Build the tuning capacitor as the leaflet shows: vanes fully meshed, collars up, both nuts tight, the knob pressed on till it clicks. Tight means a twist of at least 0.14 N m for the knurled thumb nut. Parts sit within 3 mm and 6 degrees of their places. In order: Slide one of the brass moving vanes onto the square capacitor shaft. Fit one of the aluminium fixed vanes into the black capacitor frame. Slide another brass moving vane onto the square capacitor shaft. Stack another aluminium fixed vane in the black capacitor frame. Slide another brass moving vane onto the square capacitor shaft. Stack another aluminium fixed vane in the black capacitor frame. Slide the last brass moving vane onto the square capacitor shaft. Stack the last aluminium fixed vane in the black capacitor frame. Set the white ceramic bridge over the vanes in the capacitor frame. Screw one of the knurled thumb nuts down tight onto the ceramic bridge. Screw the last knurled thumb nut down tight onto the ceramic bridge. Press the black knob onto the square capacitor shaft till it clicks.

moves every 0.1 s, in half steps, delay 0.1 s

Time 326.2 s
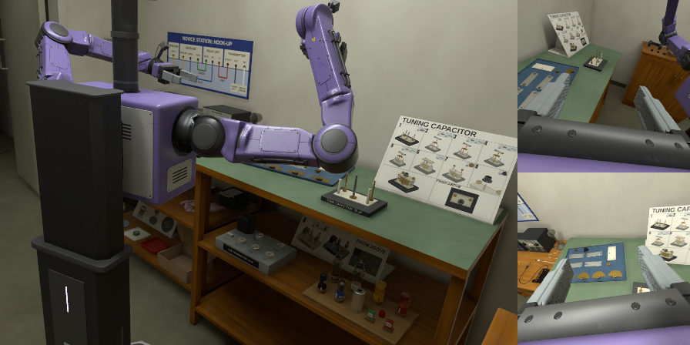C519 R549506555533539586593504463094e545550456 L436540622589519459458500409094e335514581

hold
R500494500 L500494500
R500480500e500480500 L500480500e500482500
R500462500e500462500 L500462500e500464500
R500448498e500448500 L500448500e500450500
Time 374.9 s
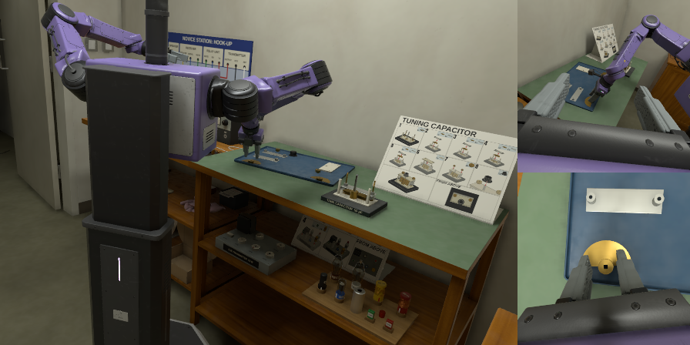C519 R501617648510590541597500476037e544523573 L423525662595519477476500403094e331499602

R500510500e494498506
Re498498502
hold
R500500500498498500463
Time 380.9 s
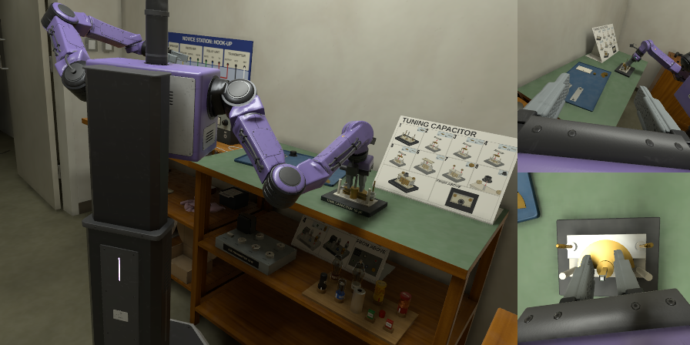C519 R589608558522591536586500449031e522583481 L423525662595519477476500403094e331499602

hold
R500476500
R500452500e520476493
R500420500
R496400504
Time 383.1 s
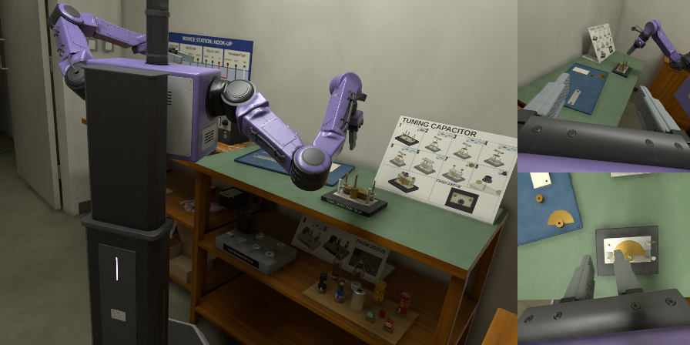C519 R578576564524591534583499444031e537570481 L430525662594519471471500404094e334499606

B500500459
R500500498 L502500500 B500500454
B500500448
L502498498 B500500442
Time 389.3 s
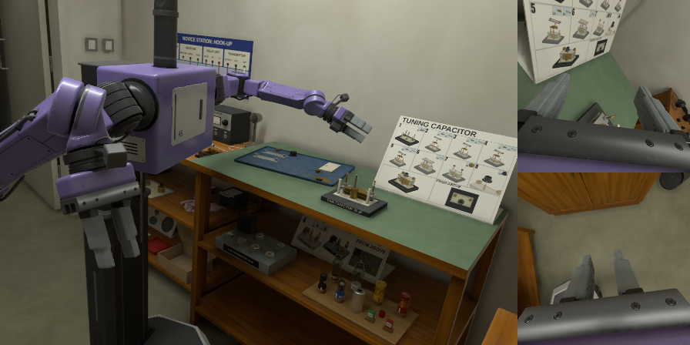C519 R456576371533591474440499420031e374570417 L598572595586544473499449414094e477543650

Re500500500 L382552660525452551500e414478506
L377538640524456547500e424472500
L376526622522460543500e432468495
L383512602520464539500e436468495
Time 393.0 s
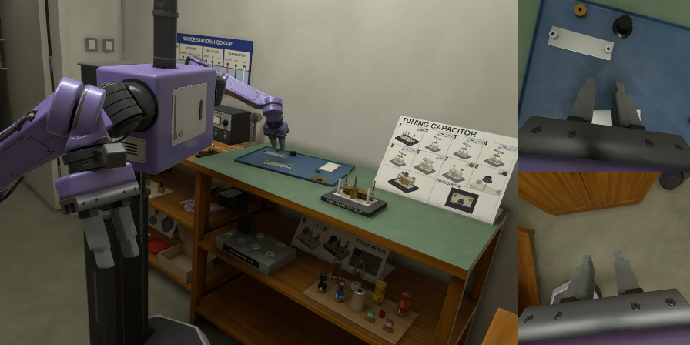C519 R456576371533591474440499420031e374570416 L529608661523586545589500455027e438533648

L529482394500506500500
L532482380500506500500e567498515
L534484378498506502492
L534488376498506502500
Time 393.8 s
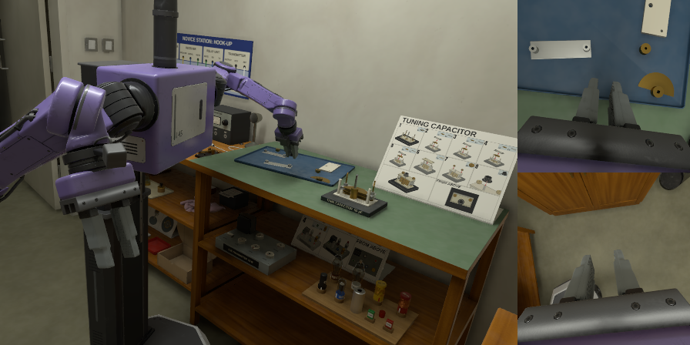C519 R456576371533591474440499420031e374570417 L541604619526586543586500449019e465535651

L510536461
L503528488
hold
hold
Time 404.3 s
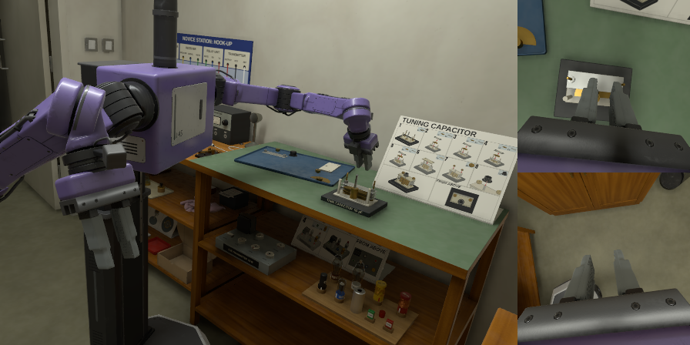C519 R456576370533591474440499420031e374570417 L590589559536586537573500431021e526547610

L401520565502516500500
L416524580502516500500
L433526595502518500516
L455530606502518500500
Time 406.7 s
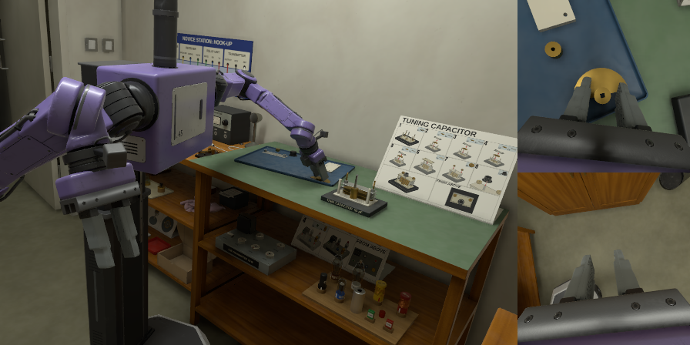C519 R456576371533591474440499420031e374570417 L569619610547584527550500413037e486542647

hold
L500500500502502500463
hold
hold
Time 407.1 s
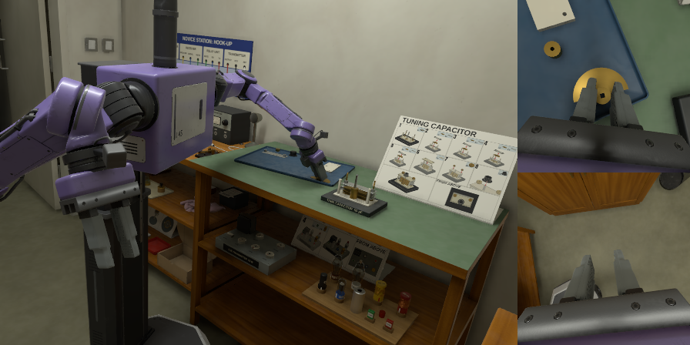C519 R456576371533591474440499420031e374570417 L569619610547584527549501413023e486542647

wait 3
L500480500
L502456496
L509430480
L516416459
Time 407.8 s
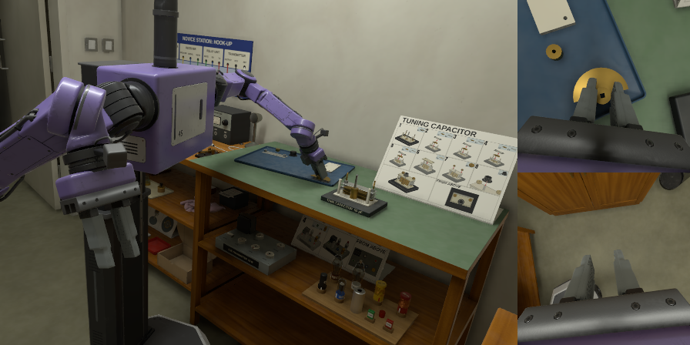C519 R456576371533591474440499420031e374570417 L570616610547584527549501413023e485541648

L525416437
L532424420500502500500
L536434410e570518464
L537440406e578520456
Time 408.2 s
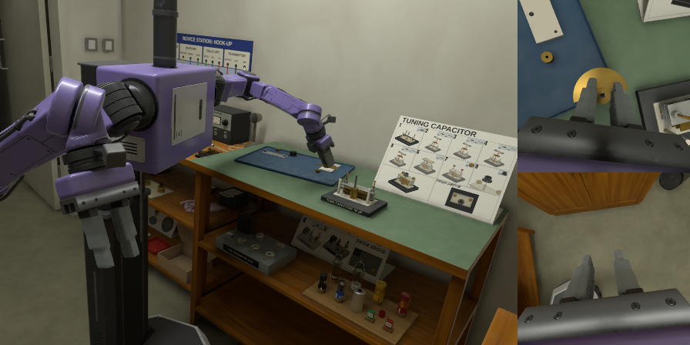C519 R456576371533591474440499420031e374570417 L573601599547584527549501413023e491542645

L539450402500502500500e583522446
L541456398
L541468396
L543476394500502498500
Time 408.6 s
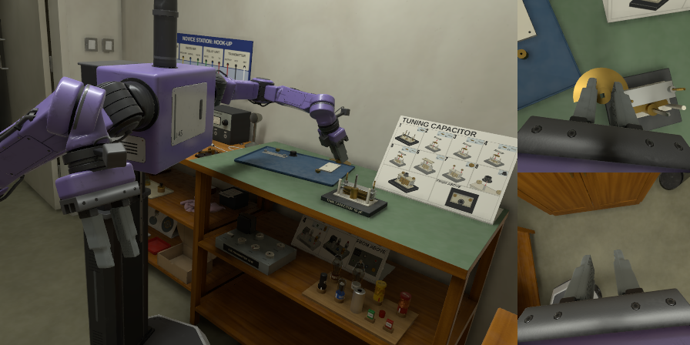C519 R456576371533591474440499420031e374570417 L581591581547584527548501412023e506546635

L541488396
L537500406498504500500
L527514433
L514524463
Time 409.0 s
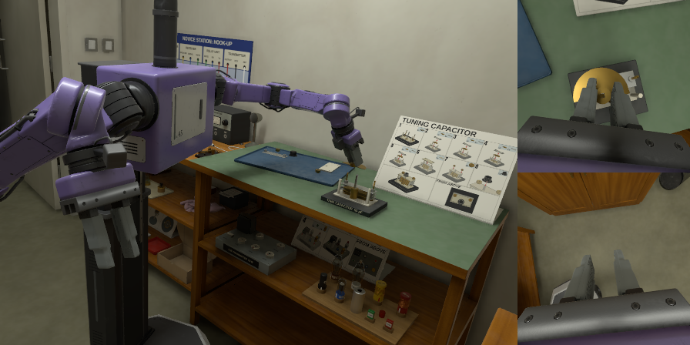C519 R456576370533591474440499420031e374570417 L588588562548584526547501412023e520547620

L505520486
L500510498
hold
hold
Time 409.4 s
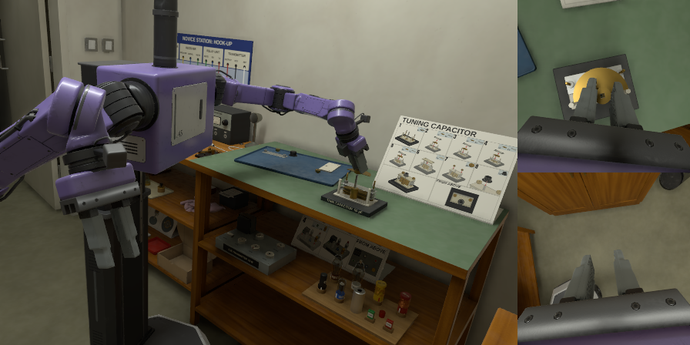C519 R456576371533591474440499420031e374570417 L590592557548584525546500411023e522548616

hold
hold
L500502500
L500504502502498498500
L500508500
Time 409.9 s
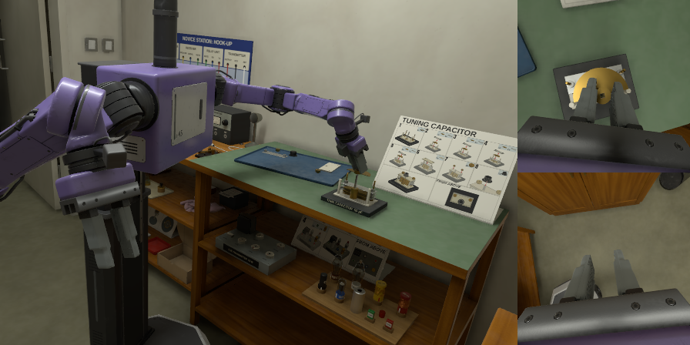C519 R456576370533591474440499420031e374570417 L590592557548584525546500411023e522548616

L500510500
L500512500
L500512500
L500510500
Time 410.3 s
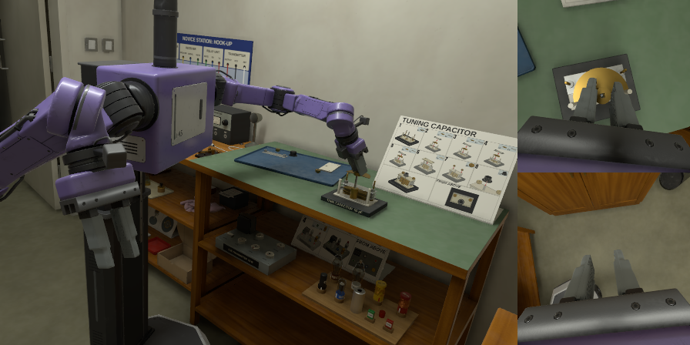C519 R456576370533591474440499420031e374570417 L590594557548584526547500412023e522549616

L500506500
hold
hold
L500516500500502500500
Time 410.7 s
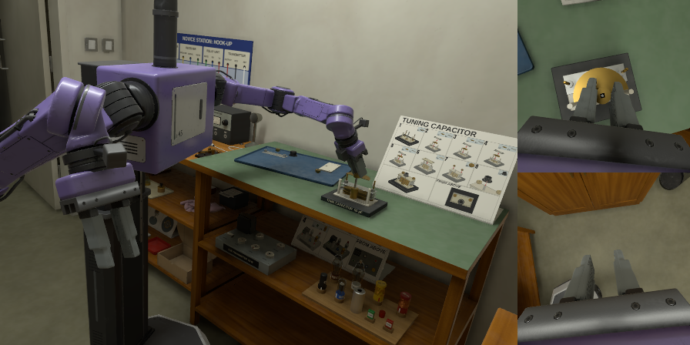C519 R456576370533591474440499420031e374570417 L590595557548584526547500412023e522550616

L500532500
L500544500498502502500
L500546500
L500536500
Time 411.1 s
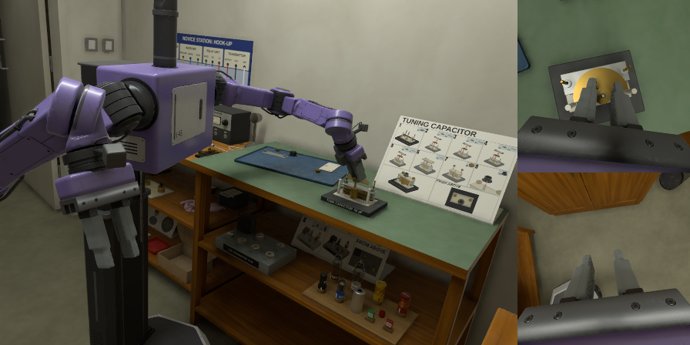C519 R456576370533591474440499420031e374570417 L590600557548584525546500411023e522552616

L498524500500500500510
L500510500500500498508
hold
L500500500500500500500
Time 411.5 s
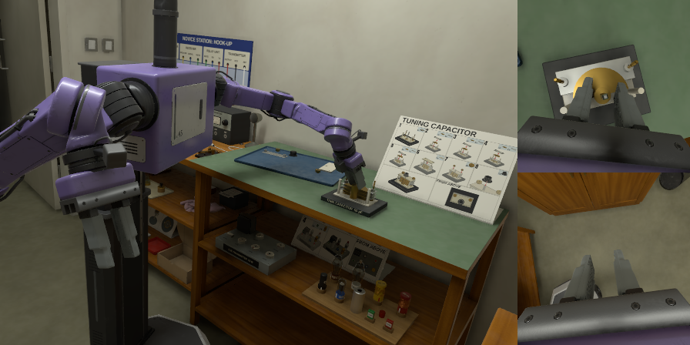C519 R456576370533591474440499420031e374570417 L590605557548584525546500411031e522554616

hold
hold
L500476500e498498504
L498448502
L496416506
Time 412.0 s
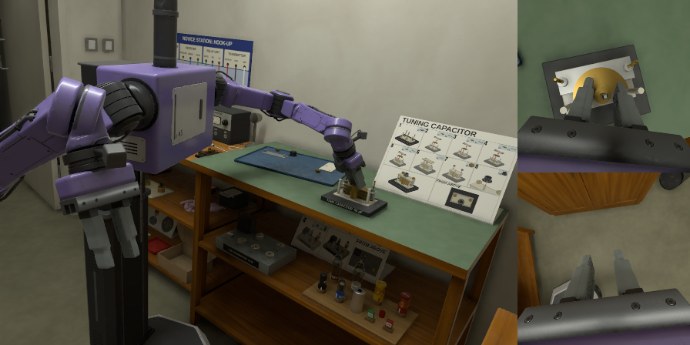C519 R456576370533591474440499420031e374570417 L590604557548584525546500411031e522554616

L493400518500498500500
L478414551500494500500
L464444588500488500500
L453478612500484500500
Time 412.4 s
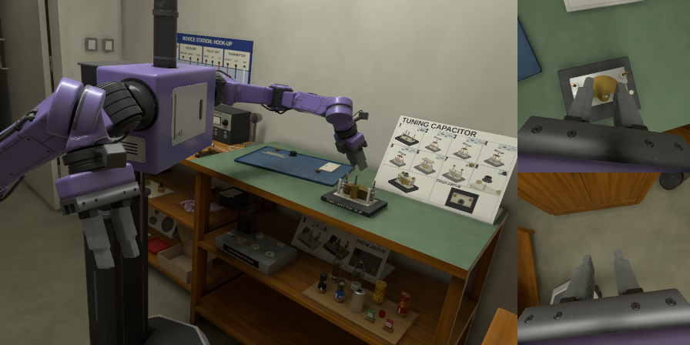C519 R456576370533591474440499420031e374570417 L589588561548584525547500412031e520547620

L452496623500484500500
L450508623502484502500
L450510623502484502500
L448512621500484502500
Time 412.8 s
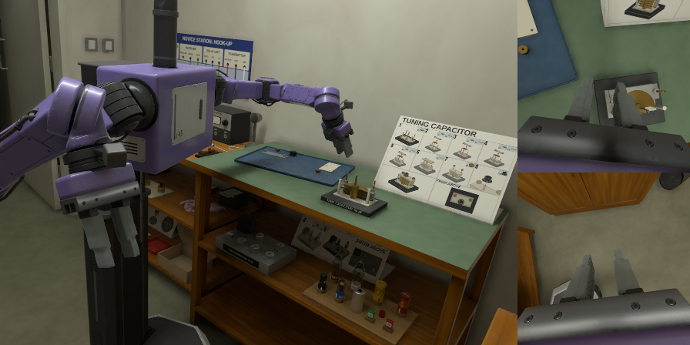C519 R456576371533591474440499420031e374570417 L580585582546584530555500416031e507544635

L448512621500482500500
L448514621500482500500
L450514621500484500500
L450516621500484502500
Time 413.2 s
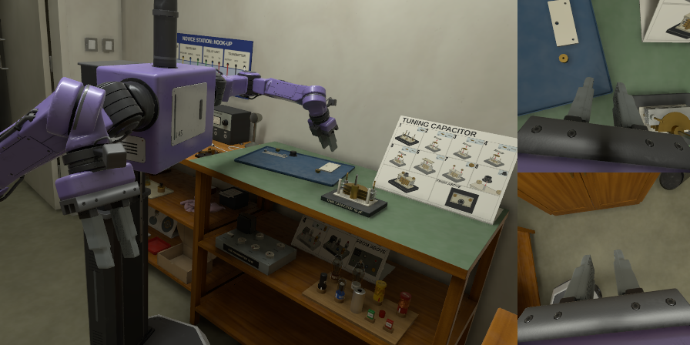C519 R456576371533591474440499420031e374570417 L570588605542584534564500423031e489540646

L450516621500484502496e399474523
L450518621502484500500e405474515
L450520621502484500500e408474509
L450522619500484500500
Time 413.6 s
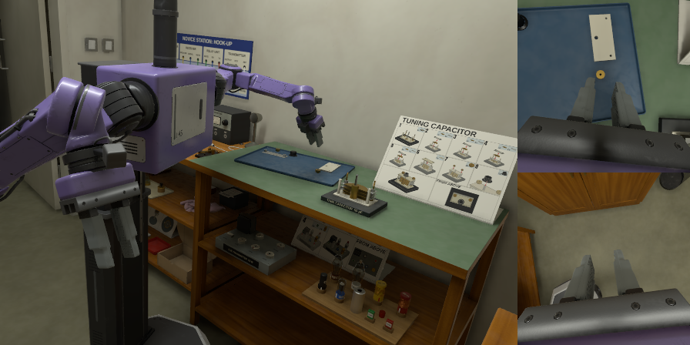C519 R456576370533591474440499420031e374570417 L561591628538584538571500430027e470536651

L450522619500484500500
L450522619500484500500
L450524619500484500500
L450526619500484500500
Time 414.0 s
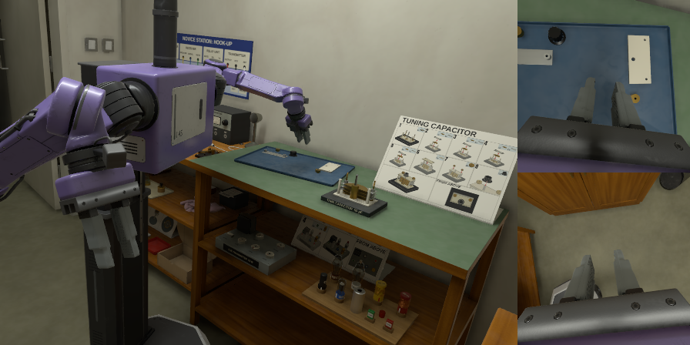C519 R456576371533591474440499420031e374570417 L552595650534584542578500437027e454534651

L450528617502484500500e458498492
L453536608500486500500e468500494
L459542596500488500500e478502495
L471544565500492500500
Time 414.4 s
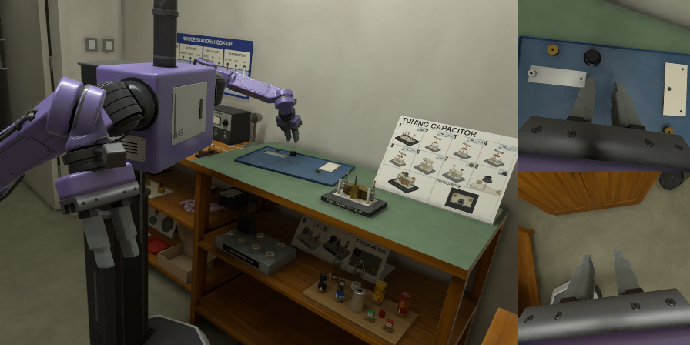C519 R456576371533591474440499420031e374570417 L543600672530584545584500445027e445534650

L482540537
L493526514502498500500
L498512504
hold
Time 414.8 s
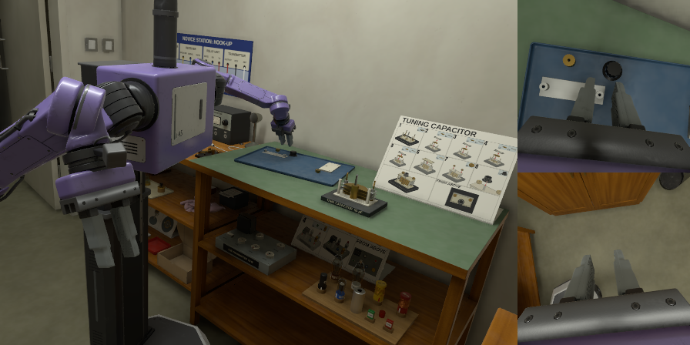C519 R456576371533591474440499420031e374570417 L539608681528584546586500448027e444535650

hold
hold
L500518500
L500536498
L500550498498498500500
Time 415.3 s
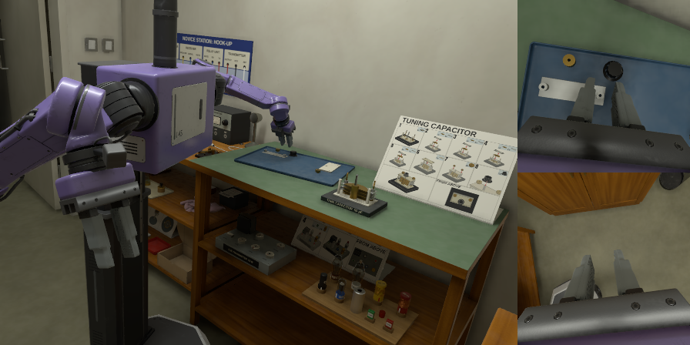C519 R456576370533591474440499420031e374570417 L539609681528584547586500449027e444535650

L500552498
L498540500
L498526500
hold
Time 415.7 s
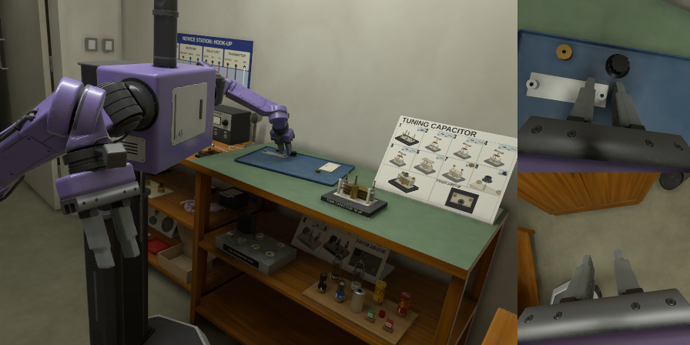C519 R456576371533591474440499420031e374570417 L539618681528584547586500449027e447538650

hold
hold
L500500500500500500473
hold
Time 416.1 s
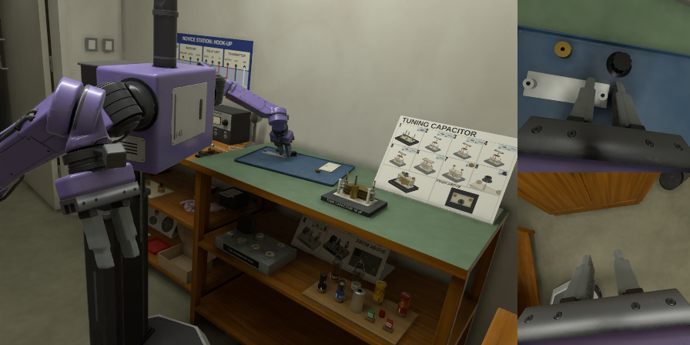C519 R456576370533591474440499420031e374570417 L539619681528584547586500449027e447538650

hold
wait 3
L502478496
L507454488
L520432463500502500500
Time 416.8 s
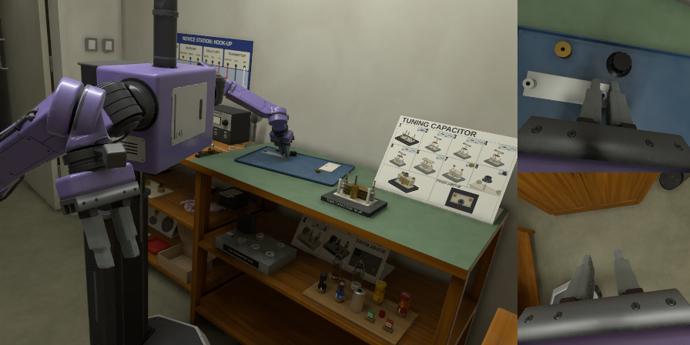C519 R456576371533591474440499420031e374570417 L539618681528584547586500449013e447538650

L533428436
L546436412500504500500e530484505
L555448401500504500500
L559456395498504498500
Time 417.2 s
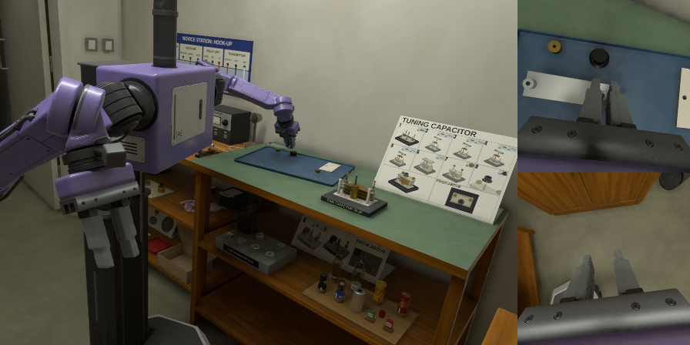C519 R456576370533591474440499420031e374570417 L544606670528584546586500448013e448536650

L559462393498504498500
L557464391498504498500
L557466391500504498500
L559468389500504498500
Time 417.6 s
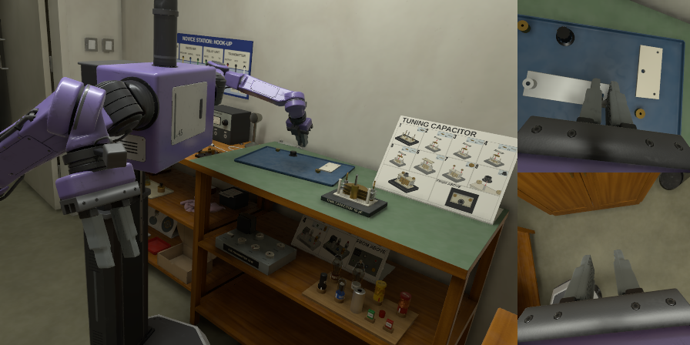C519 R456576371533591474440499420031e374570417 L555598650530584545584498446013e460536652

L561470389500504498500
L561474389498506500500
L559476389
L559478389498504498500
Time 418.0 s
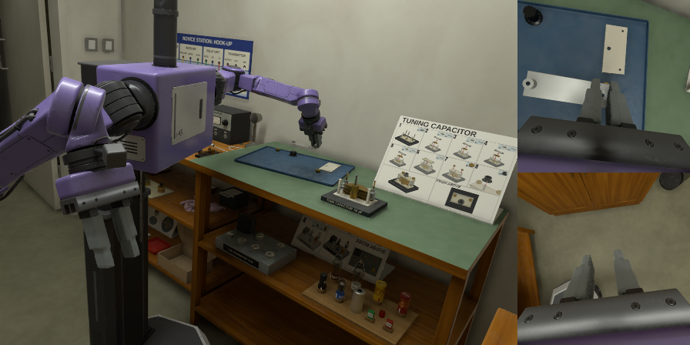C519 R456576371533591474440499420031e374570417 L566593630532584544583497444013e477538650

L559480389500504496500
L561482387500506498500e600520449
L561484387500506498500e599522441
L559488387e595522433
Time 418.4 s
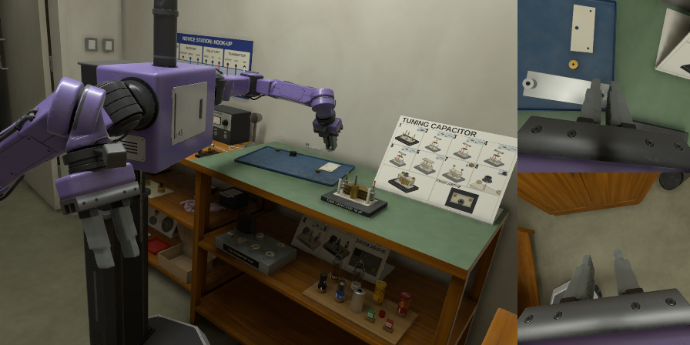C519 R456576371533591474440499420031e374570417 L577589609534584542581496442013e496541642

L559490387498504498500
L559492387498504498500
L561494387498506498500
L561496387500506496500
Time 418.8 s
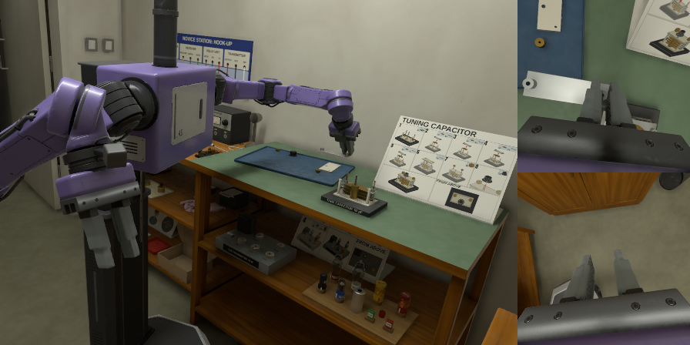C519 R456576371533591474440499420031e374570417 L588587587536584541580496440013e513545629

L559502387
L557508391498504496500
L553514401498504498500
L539524428498504498500
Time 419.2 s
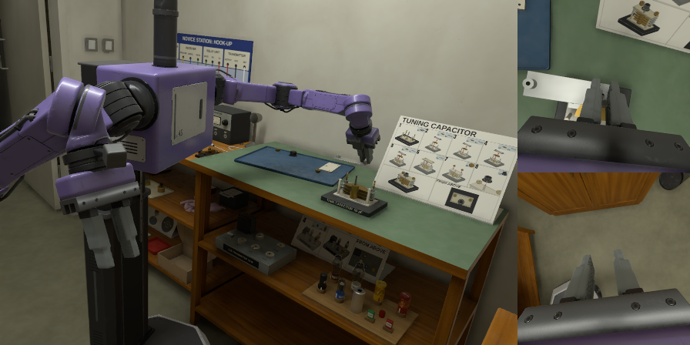C519 R456576370533591474440499420031e374570417 L598587566538584540578494438013e526545610

L524528457
L511522483
L504510498
hold
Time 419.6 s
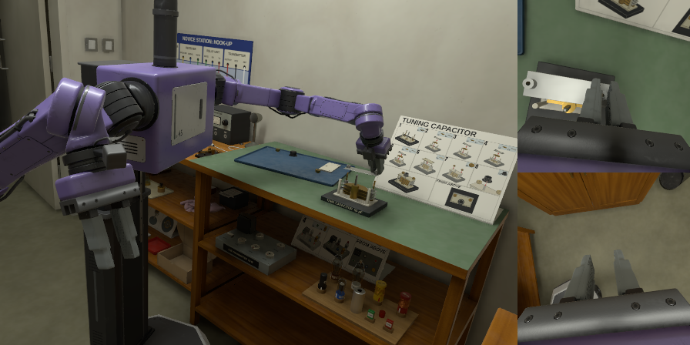C519 R456576370533591474440499420031e374570417 L604591556539584538577494436013e530547600

hold
hold
hold
L500502502500502500500
L500504502
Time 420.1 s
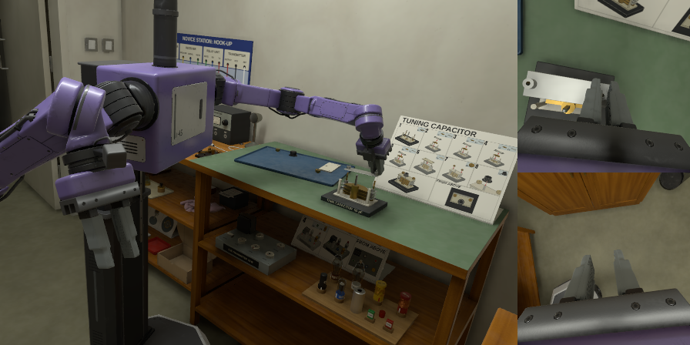C519 R456576370533591474440499420031e374570417 L604592556539584538577493436013e530548600

L500508502
L500510500
L500512500
L500514500
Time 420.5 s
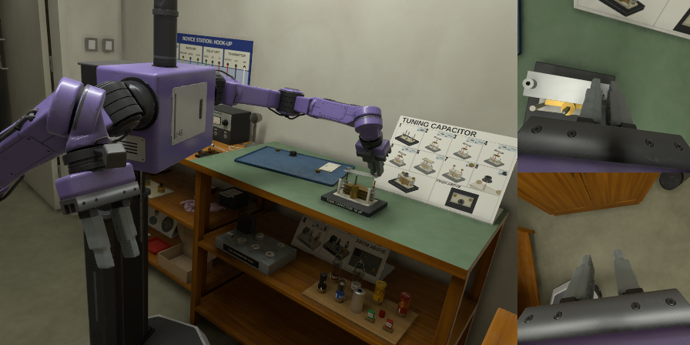C519 R456576370533591474440499420031e374570417 L604593556539584538576493436013e529548601

L500514500
L500512500
L500512500
L498514500
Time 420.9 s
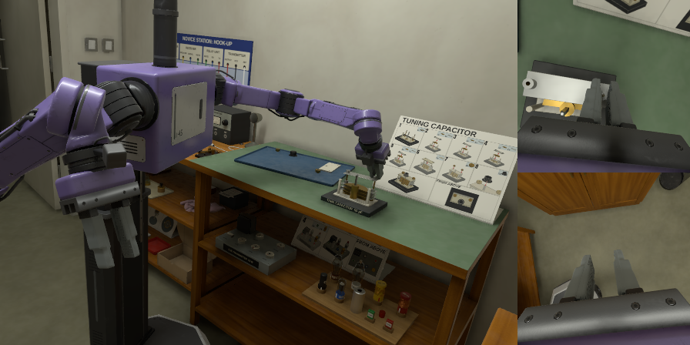C519 R456576370533591474440499420031e374570417 L604596556539584538576493436013e529549600

L498514500
L498512502
L498512502
L498512502
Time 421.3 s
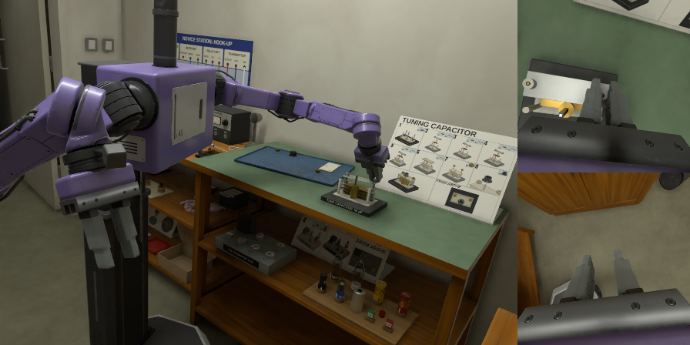C519 R456576370533591474440499420031e374570417 L604598556539584538576493436013e529551601

L498514502
L498514502
L498514502
L498510500
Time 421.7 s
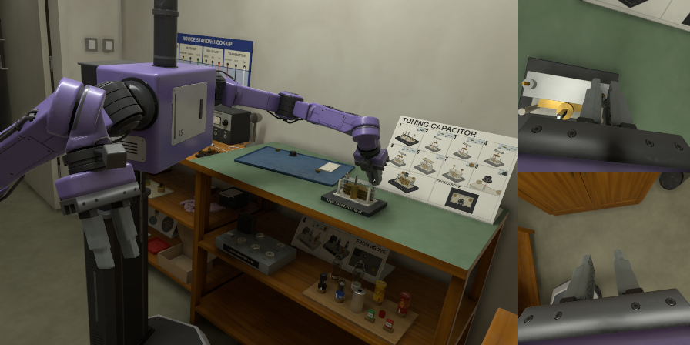C519 R456576370533591474440499420031e374570417 L604601556540584537576493436013e529552601

L500508500
hold
hold
hold
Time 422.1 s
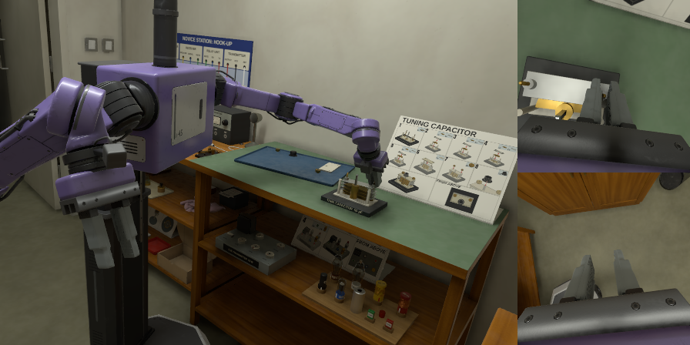C519 R456576370533591474440499420031e374570417 L604602556539584538576493436013e529553600

L500504500504500502500
L500506500506500506500
L500508500506500508500
L500506500504500506510
L500504500502500504508
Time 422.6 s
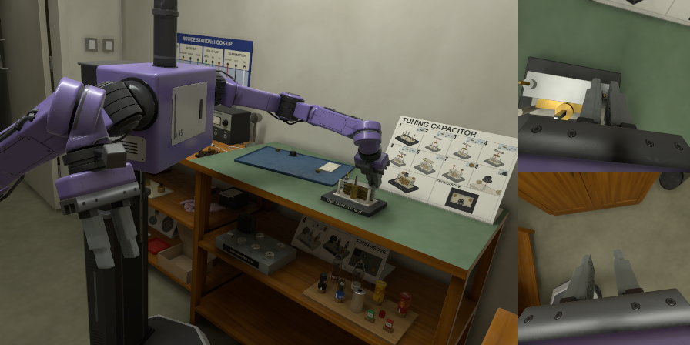C519 R456576370533591474440499420031e374570417 L604603556537584540576497436013e530552598

L500502500502500502500
hold
hold
hold
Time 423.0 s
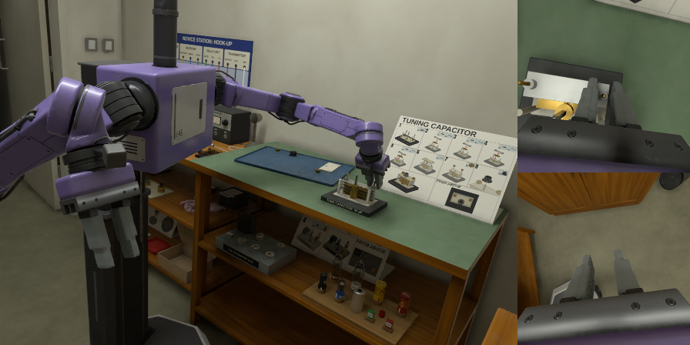C519 R456576370533591474440499420031e374570417 L604604556535584542577500436021e530552597

L500476500
L498450504
L495426522498500502500
L490422547496498504500e488468547
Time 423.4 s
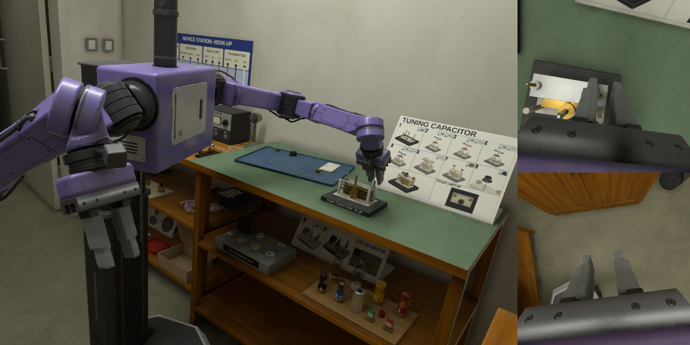C519 R456576370533591474440499420031e374570417 L604598556535584541576500436021e530550597

L486444581492496506500
L479478607488494509500
L478502623488492509500
L476512625488492509500
